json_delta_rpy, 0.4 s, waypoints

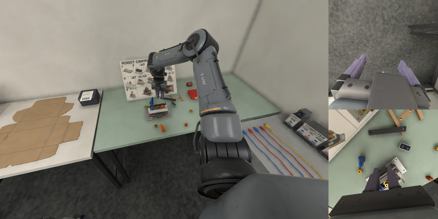R 268 -766 905, -4 -1 -100, -99 14 4, 24. L 488 -49 775, 0 0 -100, 0 -100 0, 94. Base. Head -84 44. Camera 169 -82 1447, 8 -72 -69, -99 -10 0

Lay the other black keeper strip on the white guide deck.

{"right": {"position": {"x": -52.1, "y": -48.4, "z": -15.6}, "rotation": {"roll": 2.8, "pitch": 1.6, "yaw": 46.1}}, "left": {"position": {"x": -0.2, "y": -0.1, "z": -0.1}}}
